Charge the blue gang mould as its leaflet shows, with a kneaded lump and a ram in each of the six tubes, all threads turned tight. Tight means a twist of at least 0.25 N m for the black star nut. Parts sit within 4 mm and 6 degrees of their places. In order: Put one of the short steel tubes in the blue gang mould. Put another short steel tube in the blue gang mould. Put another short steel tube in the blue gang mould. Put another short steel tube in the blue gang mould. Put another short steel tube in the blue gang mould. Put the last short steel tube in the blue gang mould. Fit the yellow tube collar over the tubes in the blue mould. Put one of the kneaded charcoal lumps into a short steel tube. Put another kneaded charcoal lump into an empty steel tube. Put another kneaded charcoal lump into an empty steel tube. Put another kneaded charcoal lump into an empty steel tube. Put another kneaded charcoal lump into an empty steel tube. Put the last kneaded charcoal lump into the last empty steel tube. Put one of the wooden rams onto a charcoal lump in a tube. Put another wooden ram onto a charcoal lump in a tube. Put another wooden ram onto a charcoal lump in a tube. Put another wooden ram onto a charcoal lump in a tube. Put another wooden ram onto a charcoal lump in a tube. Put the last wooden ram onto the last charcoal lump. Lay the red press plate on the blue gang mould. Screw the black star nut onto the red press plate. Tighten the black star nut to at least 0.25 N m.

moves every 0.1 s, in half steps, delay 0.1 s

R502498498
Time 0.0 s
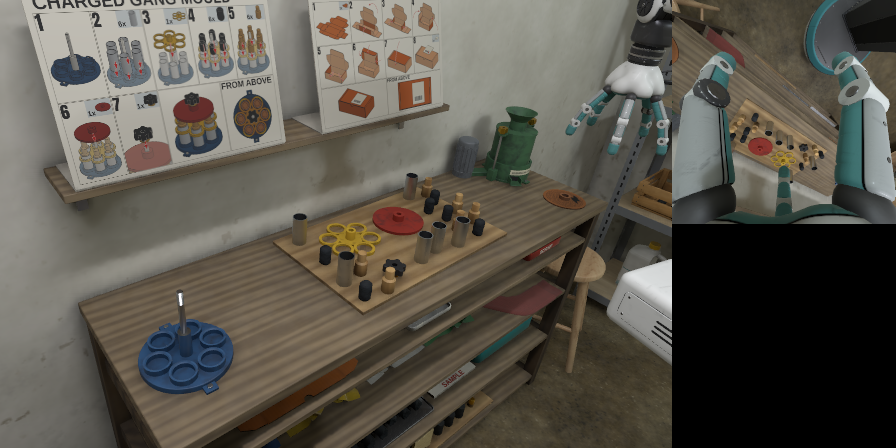C531 R653584495500600500409500459158t500410647i585472647m553573647r447573647l415472647e658479402

B502503500
B509510500
B518521500
B526531500
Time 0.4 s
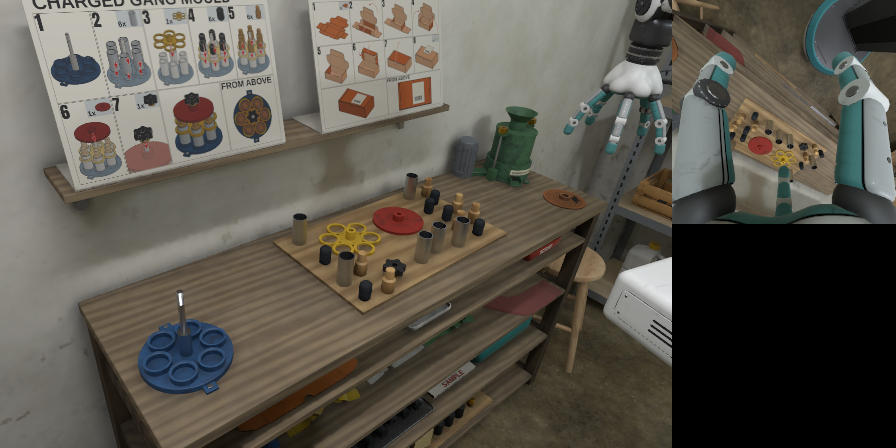C531 R649584496500600500409500459158t500410647i585472647m553573647r447573647l415472647e653479404

B532538500
B537544500
B540547500
B541548500
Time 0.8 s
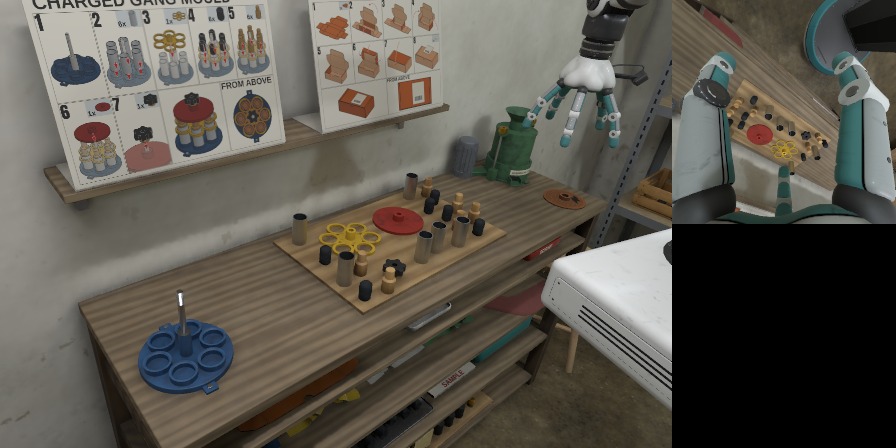C531 R625584503500600500409500459158t500410647i585472647m553573647r447573647l415472647e630479410

B539546500
B536542500
B530536500
B524528500
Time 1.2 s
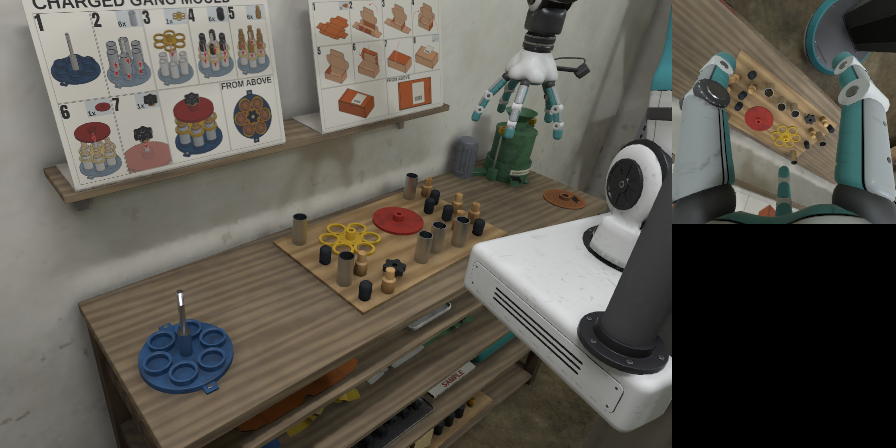C531 R603584509501600500409500459158t500410647i585472647m553573647r447573647l415472647e611479416

B516519500
B507508500
hold
hold
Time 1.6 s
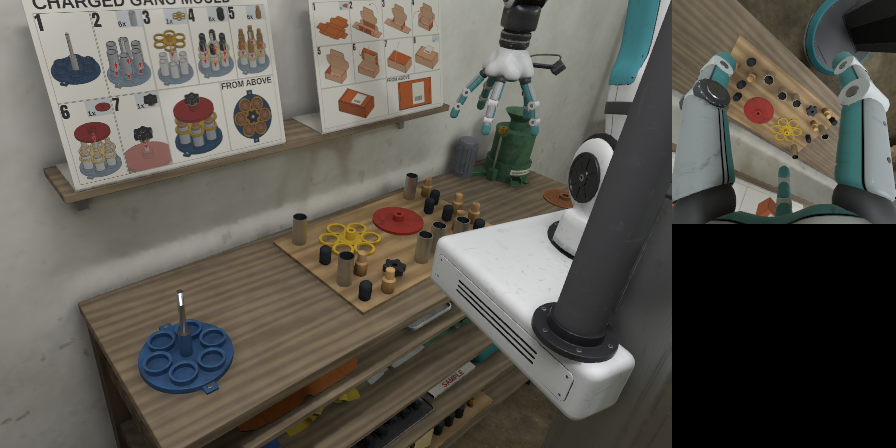C531 R595584511500600500409500459158t500410647i585472647m553573647r447573647l415472647e600479418

hold
hold
hold
hold
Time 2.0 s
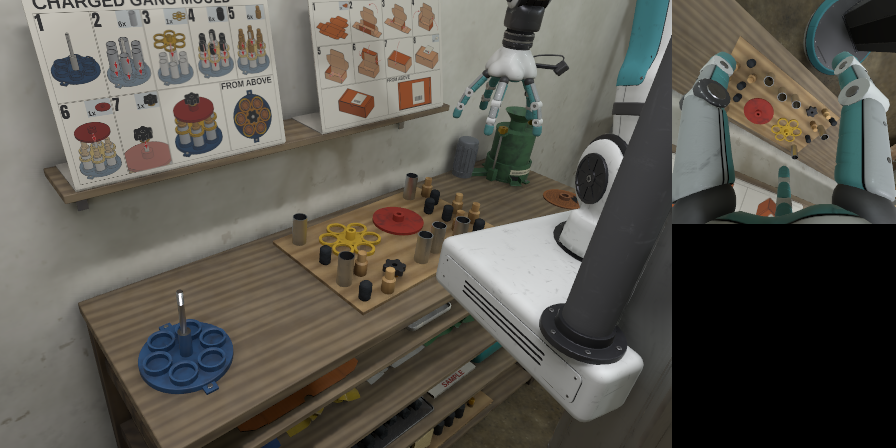C531 R595584511500600500409500459158t500410647i585472647m553573647r447573647l415472647e600479419

hold
hold
R502500498
R502512498e500512500
R502526498e500528500
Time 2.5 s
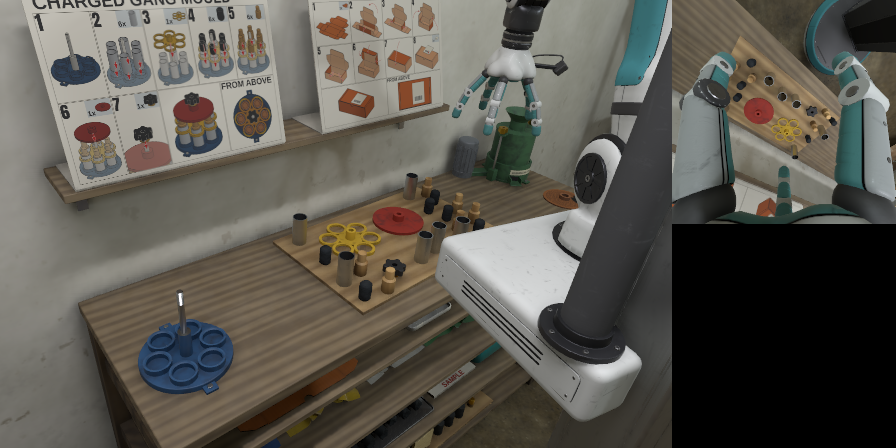C531 R595584511500600500409500459158t500410647i585472647m553573647r447573647l415472647e600479419

R502540498e500540502
R502550498e500542504
R502546498e500542504
R502542498e500542502
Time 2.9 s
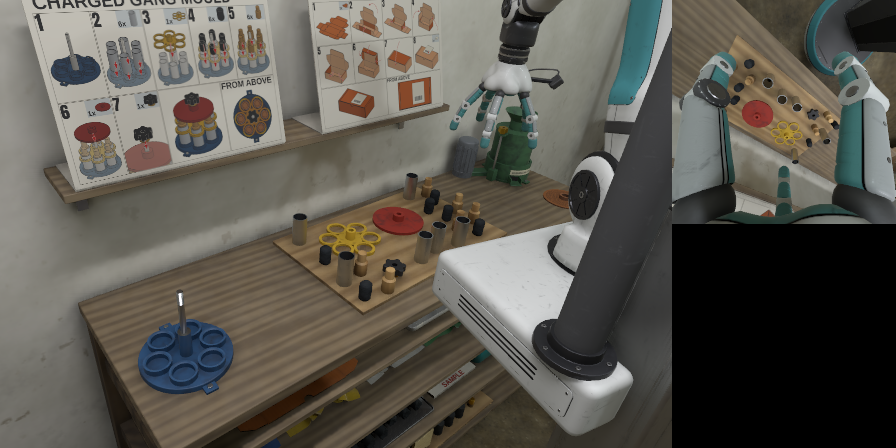C531 R595595511500600500409500459158t500410647i585472647m553573647r447573647l415472647e600489420

R502538498e500542500
R502540498e500542500
R502538498e500542500
R502538498e500542500
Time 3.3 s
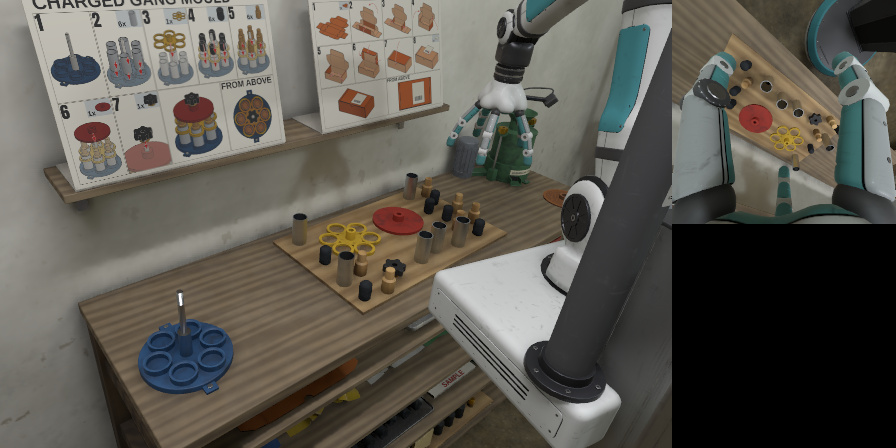C531 R595602511500600500409500459158t500410647i585472647m553573647r447573647l415472647e600496420

R502532498e500540496
R502520498e500532494
hold
hold
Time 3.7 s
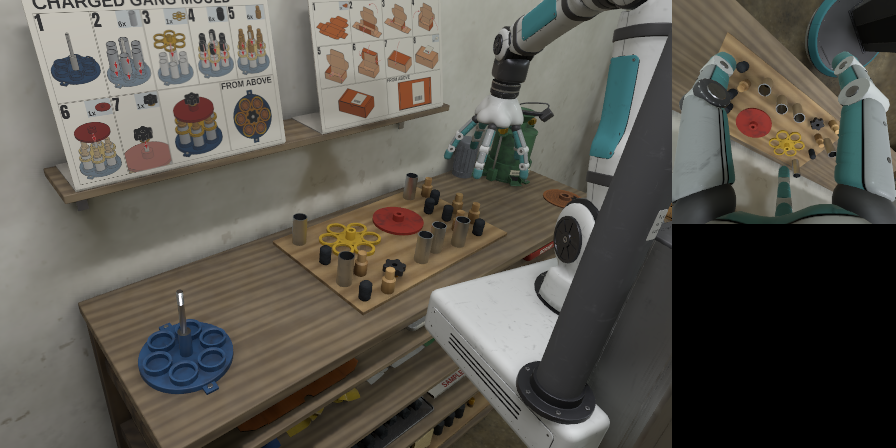C531 R595610511500600500409500459158t500410647i585472647m553573647r447573647l415472647e600504419

R502498500
hold
hold
R501518510500502500500t500503500i497501500m498498500r502498500l503501500
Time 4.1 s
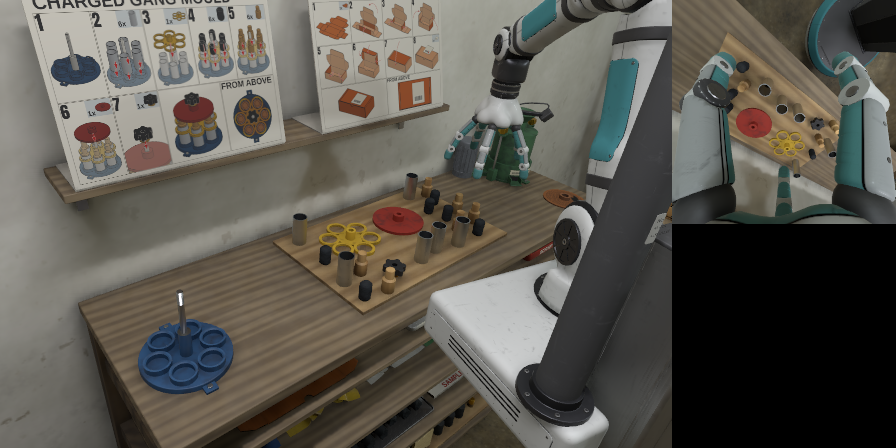C531 R595609511500600500409500459158t500410647i585472647m553573647r447573647l415472647e600504419

R500542522500504500500t500506500i494502500m496495500r504495500l506502500
R497570538500506500500t500509500i491503500m494492500r506492500l509503500
R496588548500508500500t500511500i490503500m494491500r506491500l510503500
R498596548500510500500t500509500i490503500m494491500r506491500l510503500
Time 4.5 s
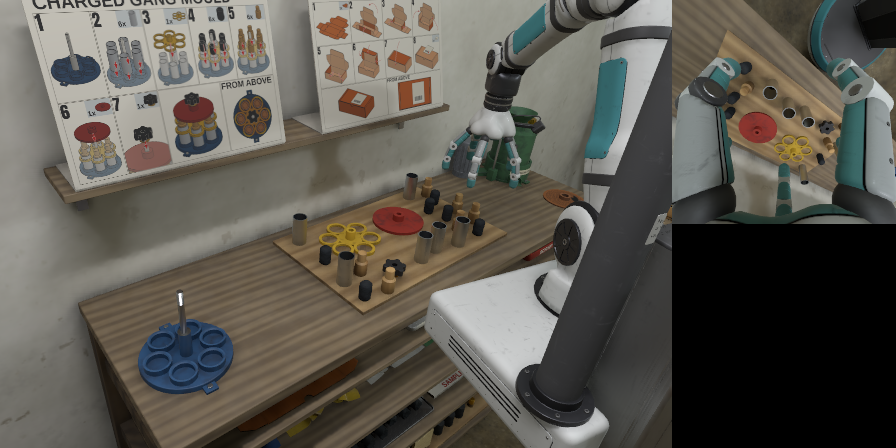C531 R595620517500600499407500462148t500418647i578475647m548566647r452566647l422475647e600507427

R499590540502508502500t500507500i490503500m494491500r506491500l510503500
R500570524t500505500i490504500m494491500r506491500l510503500
R501548510502502500500t500505500i490504500m494491500r506491500l510504500
R500524502t500506500i490504500m493491500r507491500l510504500
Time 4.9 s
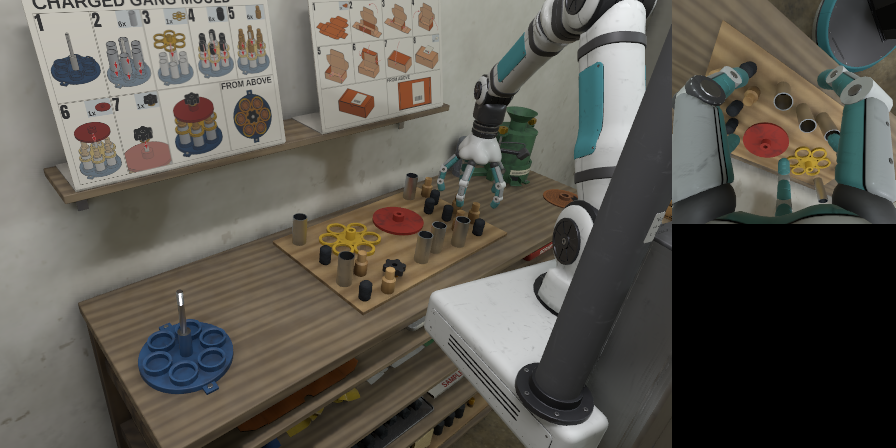C531 R594639525500600499406500466122t500428647i564479647m540554647r460554647l436479647e599515444

Rt500507500i489503500m493491500r507491500l510504500
Rt500508500i489503500m493491500r507491500l511503500
Rt500509500i489503500m493491500r507491500l511503500
Rt500509500i489504500m493491500r507491500l511503500
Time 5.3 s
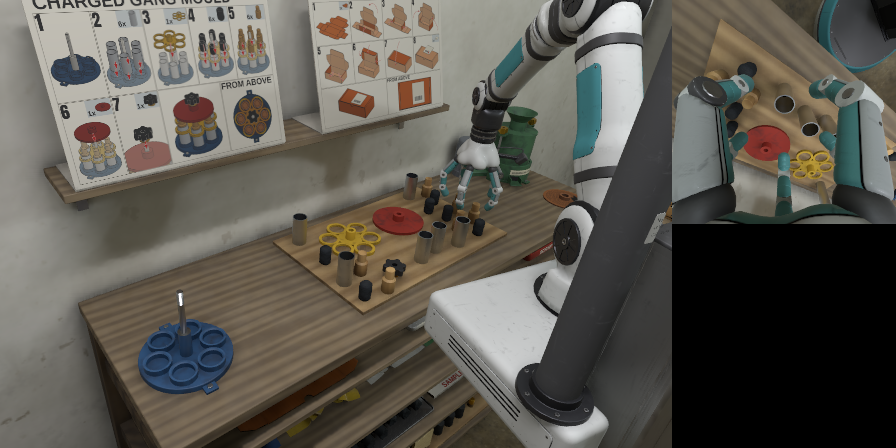C531 R594640525500600500406500467098t500437647i552483647m532544647r468544647l448483647e599516444

Rt500509500i489504500m493490500r507490500l511504500
Rt500509500i489504500m493490500r507490500l511504500
Rt500509500i488504500m493490500r507490500l512504500
Rt500510500i488504500m493490500r507490500l512504500
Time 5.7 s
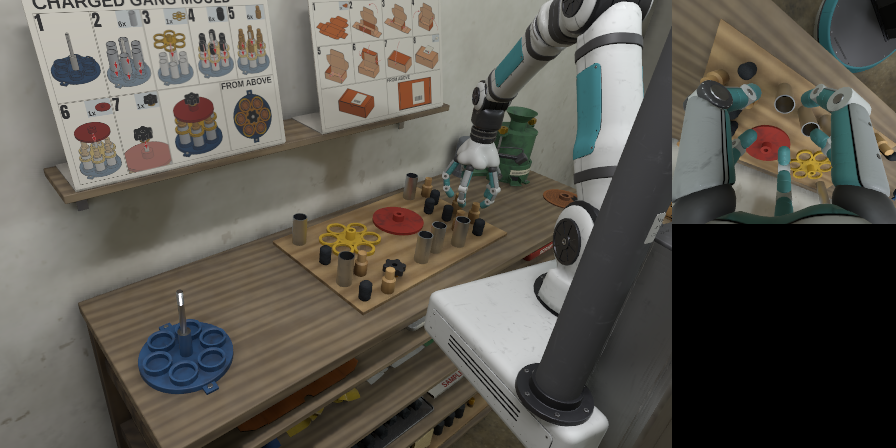C531 R594640525500600500406500467076t500447647i541487647m525534647r475534647l458487647e599516444

Rt500511500i494502500m496495500r504495500l506502500
R502498498t500512499i494502499m497496499r503496499l506502499
Rt500512499
R502496498t500503499i495501498m497496498r503496498l505501498
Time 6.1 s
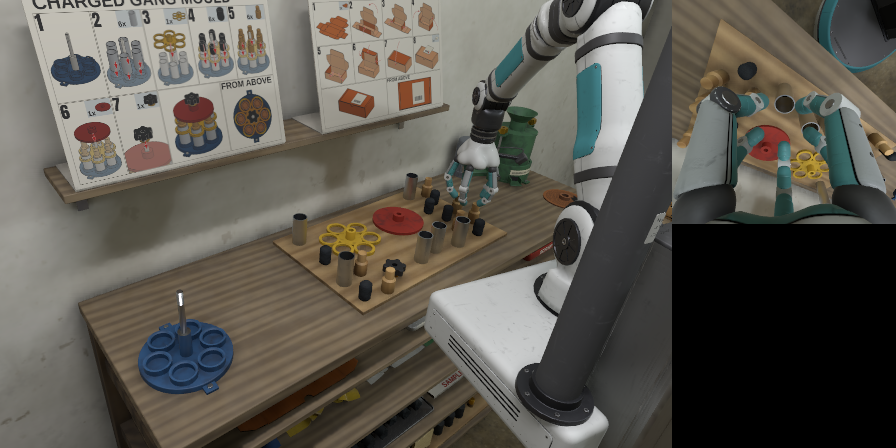C531 R594640525500600500406500467055t500460647i532490647m520527647r480527647l467490647e599516444

Rt500509497i484505494m490486494r510486494l517505494
R502498498t500501500i500500501m500500501r500500501l500500501
Rt500503501i503499502m502503502r498503502l497499502
R502508498t500499502i507498503m504506503r496506503l493498503
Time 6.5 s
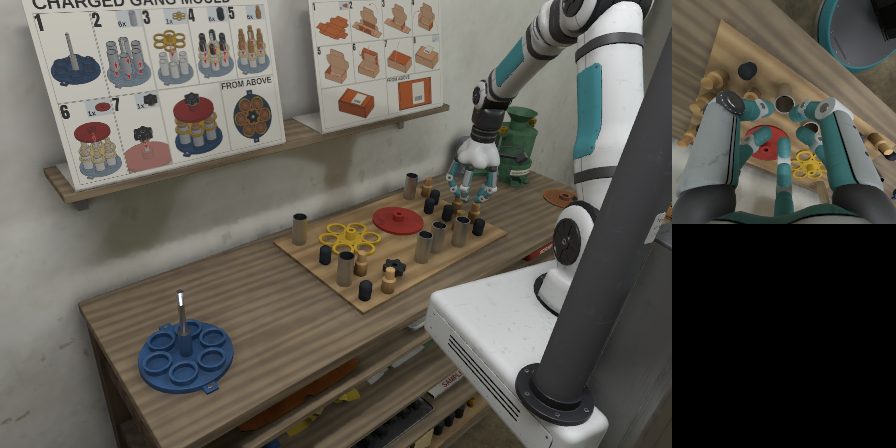C531 R594640525500600500406500467044t500466646i526491646m516523646r484523646l474491646e599515444

R502522498t500502501i504499501m502503501r498503501l496499501
R500536498m501501500r499501500
R500544498
R500548498
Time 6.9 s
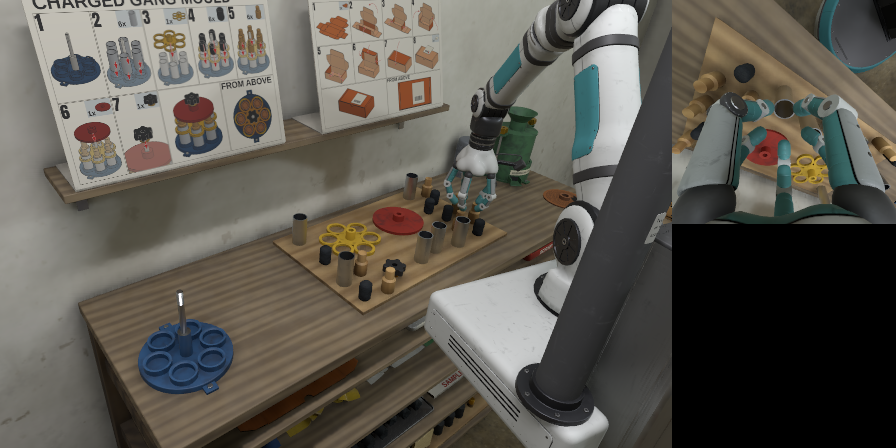C531 R594646525500600500406500467047t500468647i530490647m518525647r482525647l470490647e599517446

R502550496
R502546496
R502536498
R500522498
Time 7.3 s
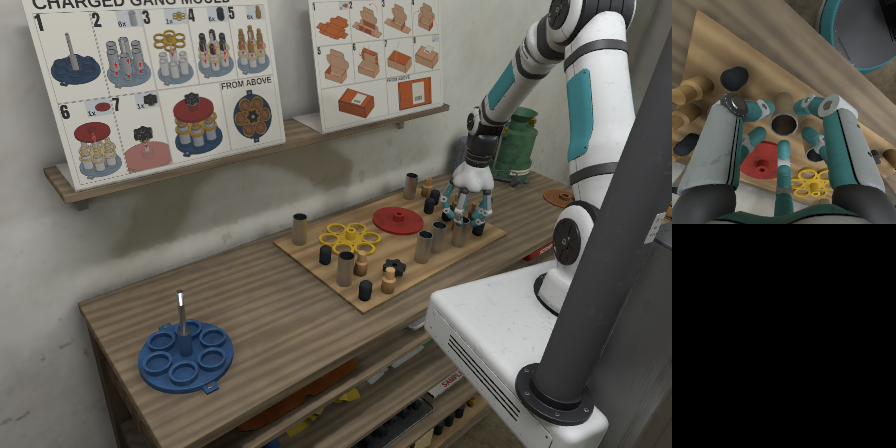C531 R594657525500600500406500467047t500468647i530490647m519526647r481526647l470490647e598522453

hold
R502500498
hold
hold
Rt500504500i496501500m498497500r502497500l504501500
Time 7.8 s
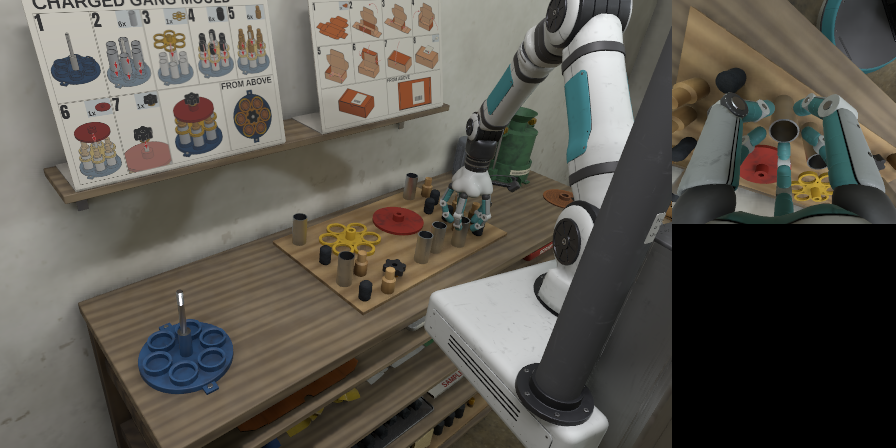C531 R594658525500600500406500467047t500468647i530490647m519526647r481526647l470490647e598523454

R500500498t500507500i493502500m496494500r504494500l507502500
Rt500510500i490503500m494492500r506492500l510503500
Rt500505500i495502500m497496500r503496500l505502500
Rt500505500i494502500m497496500r500499500l506502500
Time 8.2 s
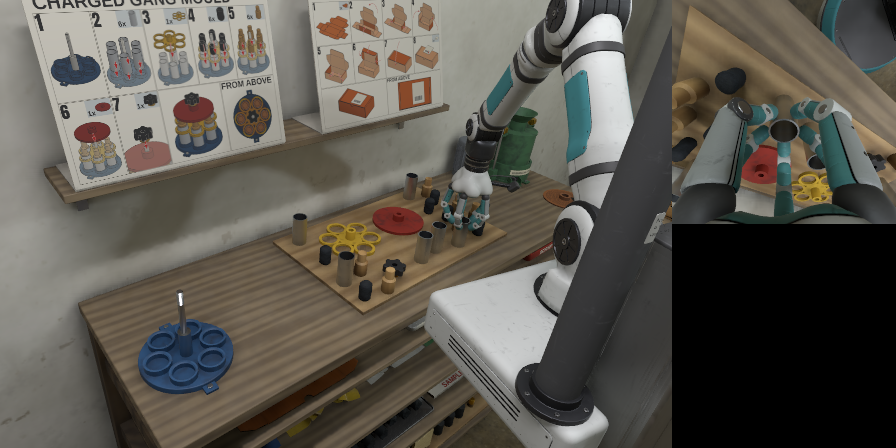C531 R594658525500600500406500467034t500476647i523492647m515520647r485521647l476492647e598523454

Rt500503498i496501498m497497498r503496498l504501498
Rt500507496i491503495m494492495r506491495l509503495
R502496500t500510494i487504492m491488492r510487492l514504492
R502478500i487504493
R500452498
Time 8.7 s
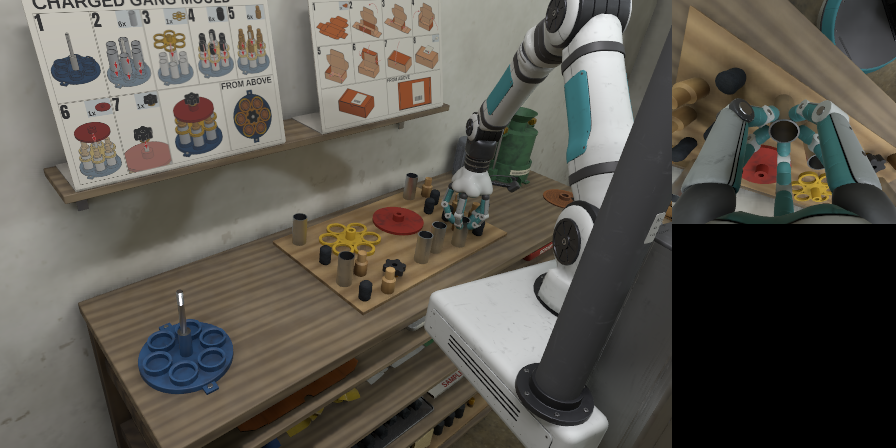C531 R594657525500600500406500467032t500477646i522493646m514519646r485520646l478493646e598522453

R491422493l513505493
R479400486
R458394473
R437404463
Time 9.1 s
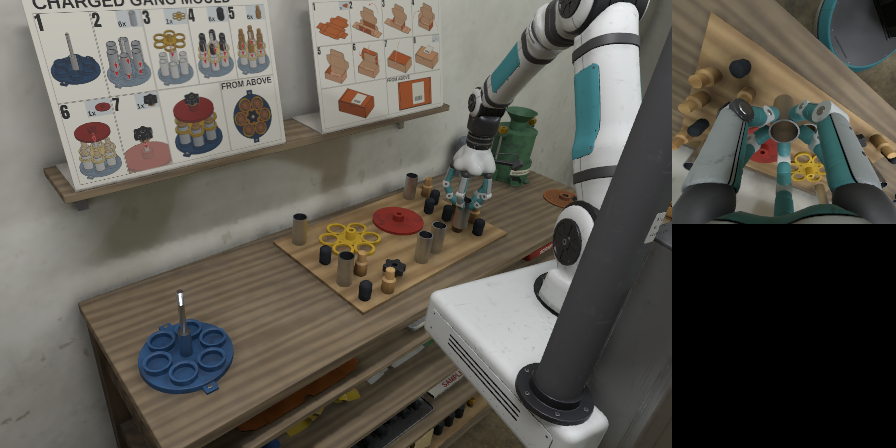C531 R589638522500600500406500467032t500477646i522493646m514519646r485520646l478493646e597514441

R416430451
R399458442
R393484436
R391500437
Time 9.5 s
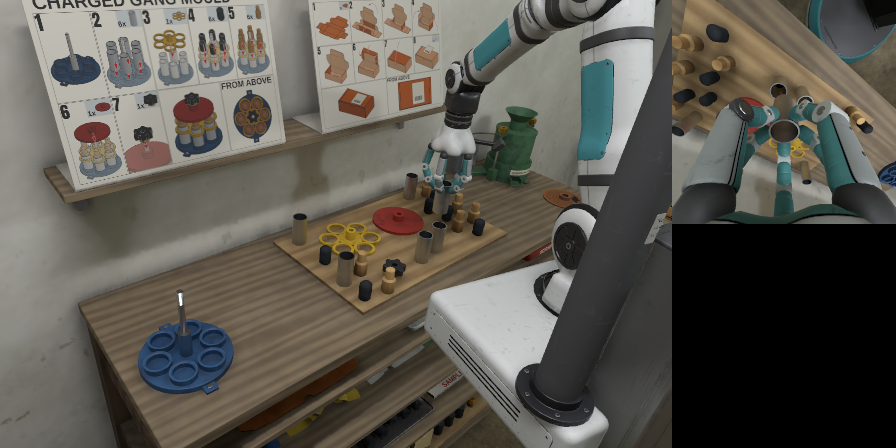C531 R571628513501600500406501467032t500477646i522493646m514519646r486520646l478493646e593509431

R391510437
R391512437
R392512434
R393512436
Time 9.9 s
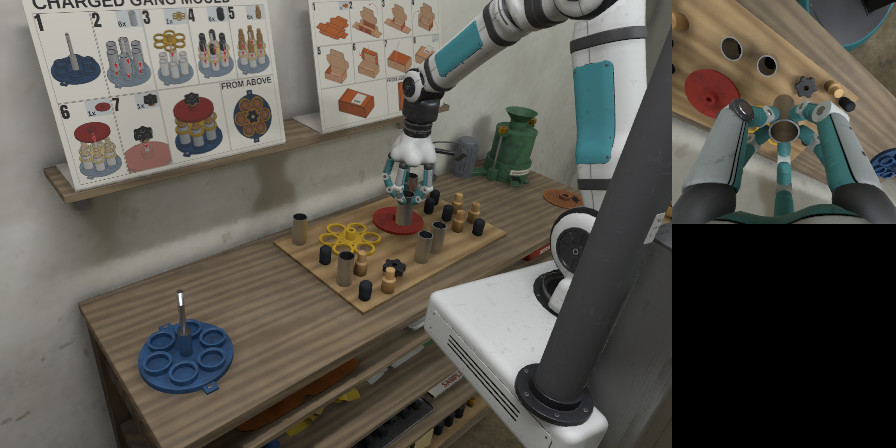C531 R544630498501600500406501467032t500477646i522493646m514519646r486520646l478493646e585508426

R391512437
R391512437
R393512436
R393512436
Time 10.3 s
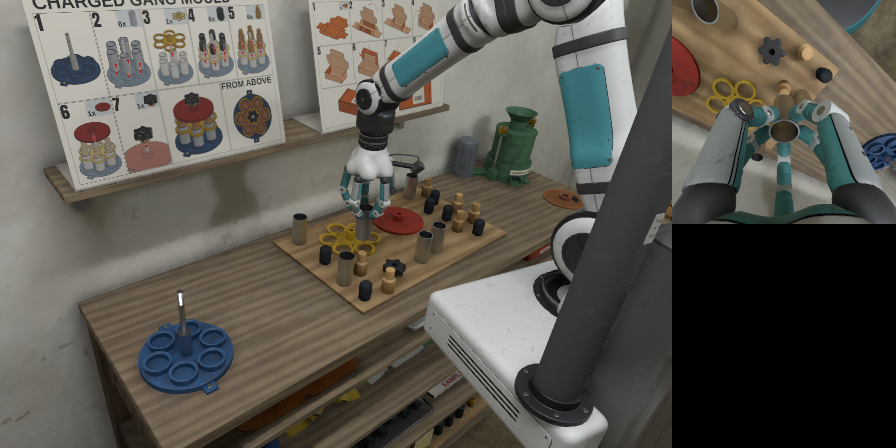C531 R520633484501600500406501467032t500477646i522493646m514519646r486520646l478493646e575510424

R391512439
R391512439
R393512436
R395514436
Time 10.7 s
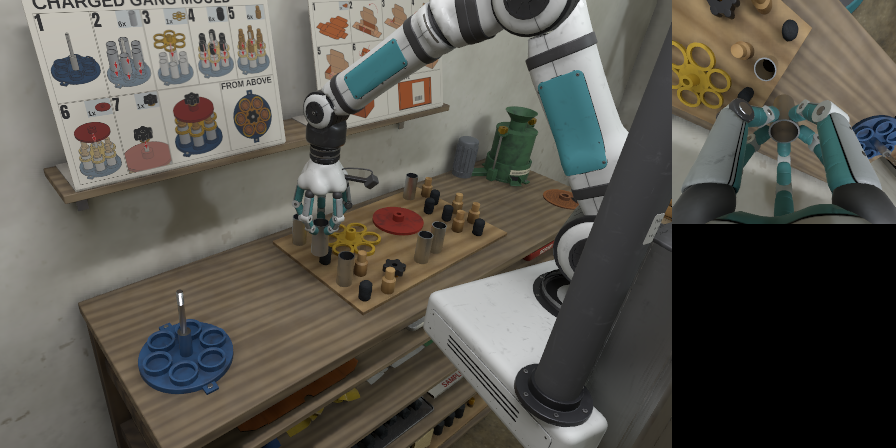C531 R495637471501600500406501467032t500477646i522493646m514519646r486520646l478493646e563515423

R401520442500498502500
R409528447t500509496m490489493l513503493
R429536460
R452540472
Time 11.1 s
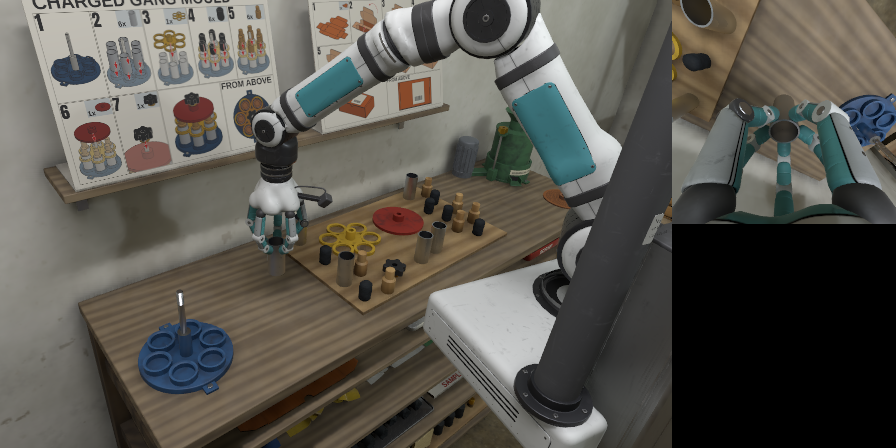C531 R475643460501600500406501466032t500477646i522493646m514519646r485520646l478493646e550523422

R477538484
R491532493
R500518498
hold
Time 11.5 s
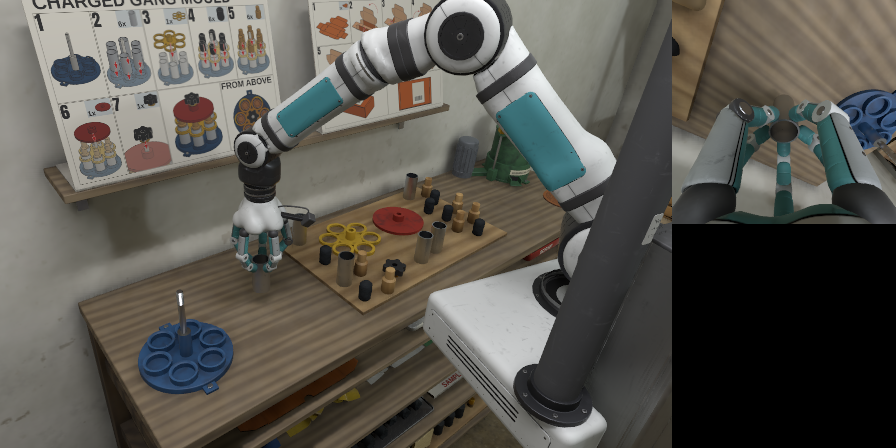C531 R471650458501600500406501466032t500477646i522493646m514519646r485520646l478492646e545527423

hold
hold
hold
Rl513505494
hold
R504496500
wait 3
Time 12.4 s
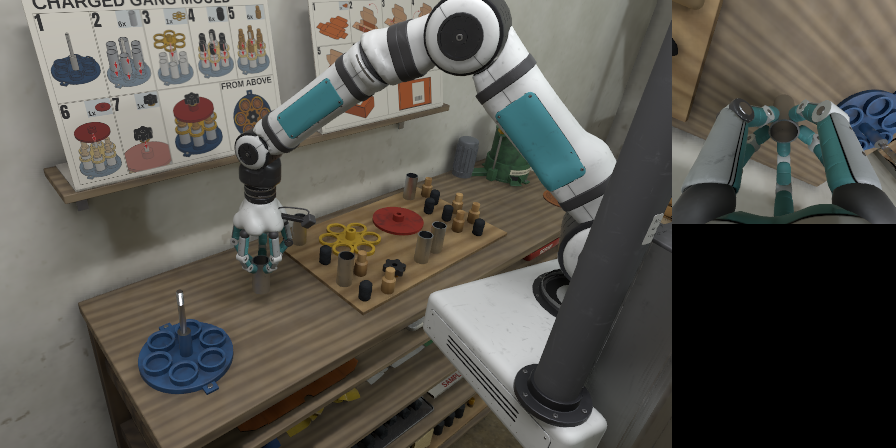C531 R471650458500600500406500466032t500477646i522493646m514519646r485520646l478493646e546527423

R495478492
R482462481
R454462458
R429474435
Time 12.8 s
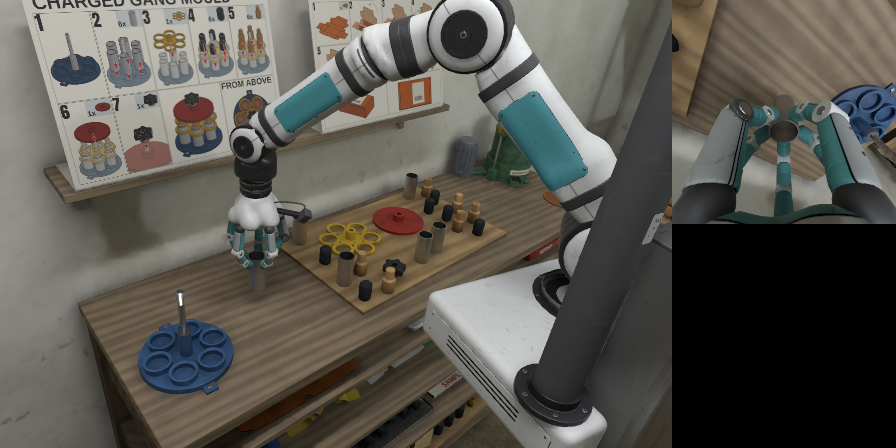C531 R466645454500600500406500466032t500477646i522493646m514519646r485520646l478493646e545526420

R412484423
R405492419
R414502425498502502500
R431510435
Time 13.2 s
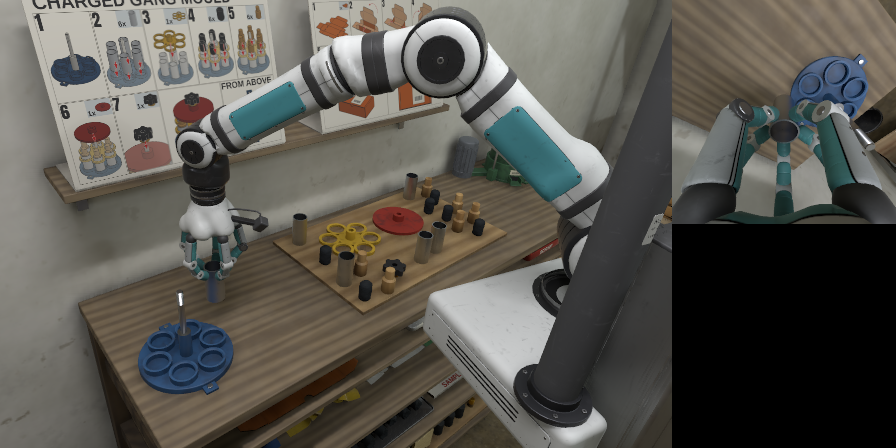C531 R446643438501600500406501466032t500477646i522493646m514519646r485520646l478493646e534535414

R457520459
R478526480i488502494r510489493
R495518492
R502504498
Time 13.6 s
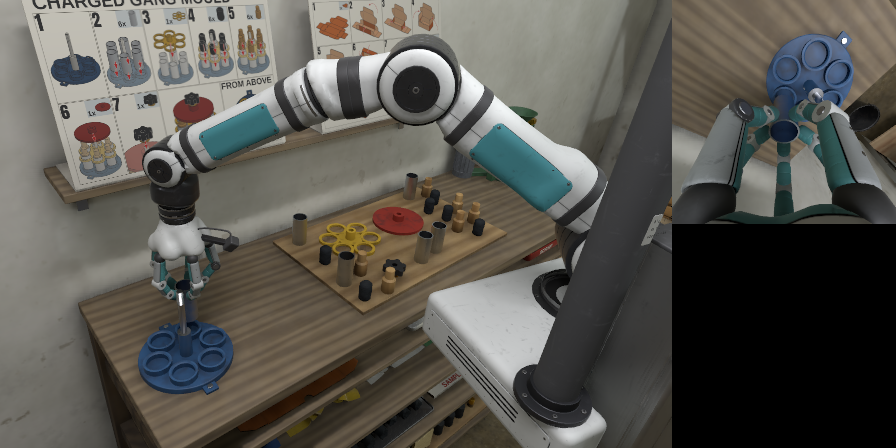C531 R439649432500600500406500467032t500477646i522493646m514519646r486520646l478493646e529541412

hold
hold
hold
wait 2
R500514500
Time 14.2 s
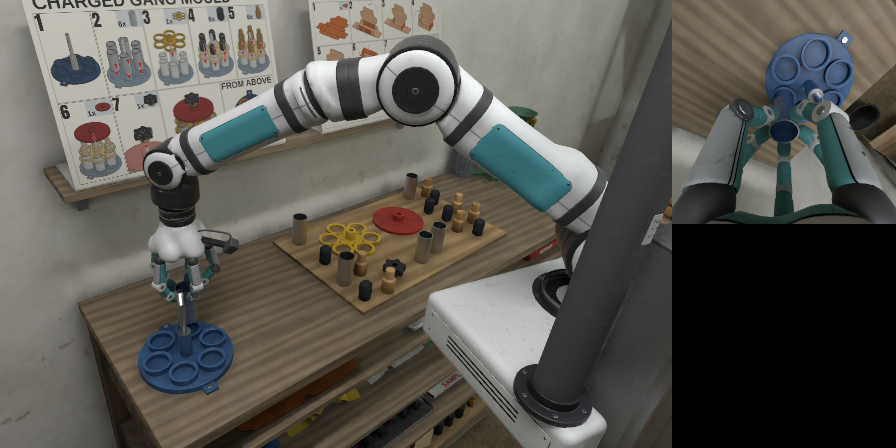C531 R439649432500600500406500467032t500477646i522493646m514519646r486520646l478493646e529541412

R500532502
R500534502
R502522500
R504516498
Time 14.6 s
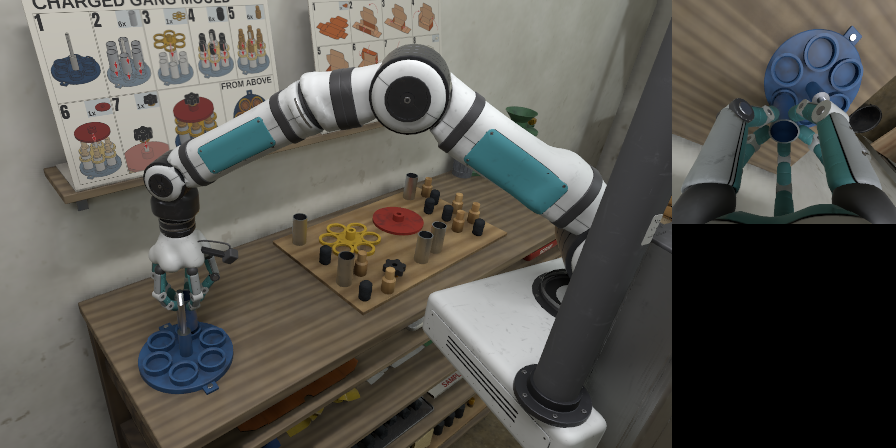C531 R439655433500600500406500467032t500477646i522493646m514519646r486520646l478493646e527544413

R504516498i488504494
hold
R502500500
hold
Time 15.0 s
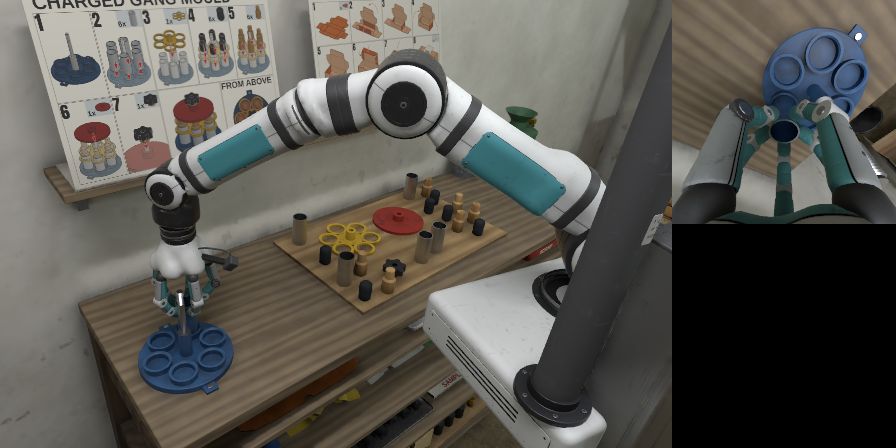C531 R439658432500600500406500467032t500477646i522493646m514519646r486520646l478493646e527546413

hold
R504498500t500505498i494502497m495494497r505494497l507502497
Rt500501500i499500500m500499500r500499500l501500500
Rt500499500i501500500m500501500r500501500l499500500
R502498498m500501500r500501500
Rt500499499i501500499m500501499r500501499l499500499
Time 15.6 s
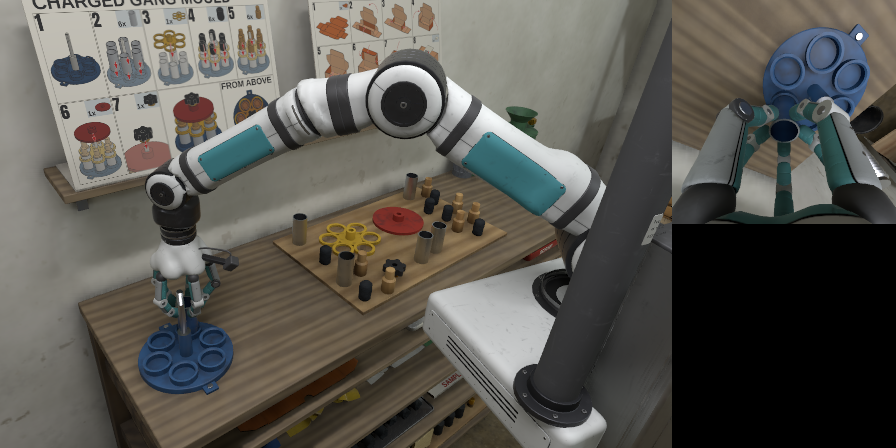C531 R439658432500600500406500467035t500475647i524493647m515521647r485521647l476492647e527546413

R504494500r499501499
R508476503t500495500i505498500m503504500r497504500l495498500
R519456509t500494500i506498500m504505500r496505500l494498500
R546448524502498500500m503504500r497504500
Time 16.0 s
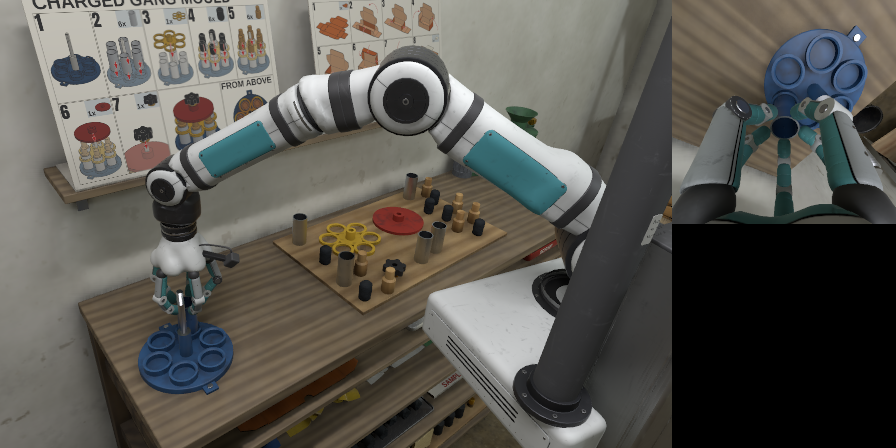C531 R440654433500600500406500467043t500471646i527491646m517524647r482524646l473491646e529542413

R574448542502496500500t500497500r499502500
R597460556500486500500
R607474564500476500500
R612486565500466500500
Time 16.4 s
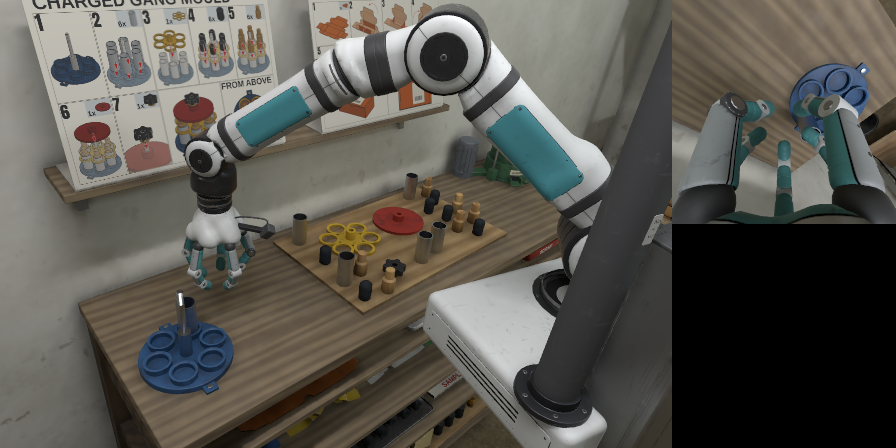C531 R459645445499600500410499457048t500468646i530491646m519526646r481526646l470490646e542528416

R612490565500462498500
R614492567500460498500
R614492567500460498500
R614494567502460498500
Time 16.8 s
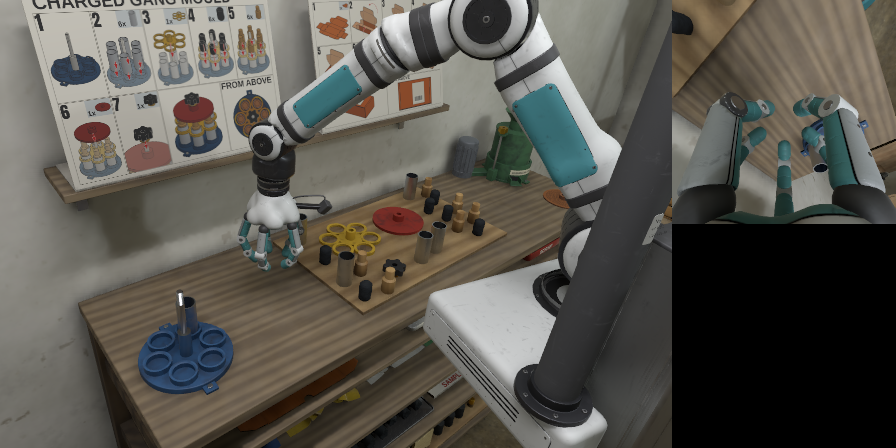C531 R483644459499600499426499433048t500468646i530491646m519526646r481526646l470490646e555519421

R612496565502462500500
R607498562500468500500
R601502558500476498500
R582510548502486498500
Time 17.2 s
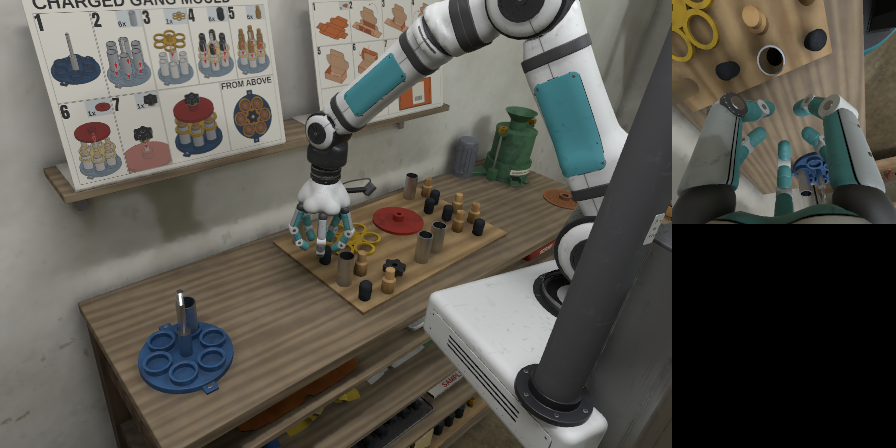C531 R507644472499600499444499417048t500468646i530491646m519526646r481526646l470490646e566514424

R563516537
R542520523
R525522514
R512514505
